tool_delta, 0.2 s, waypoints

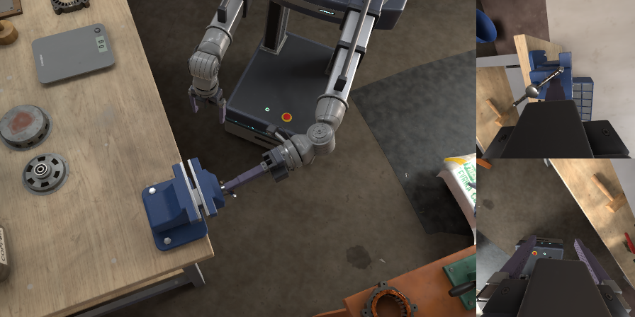R -69 1045 617, 0 100 0, -91 0 42, 80. L -2 858 313, -88 21 -41, -20 -98 -8, 0. Camera 1834, 2 91 41, 100 -2 0

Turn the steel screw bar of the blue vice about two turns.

R501500501 L531475513514514502500
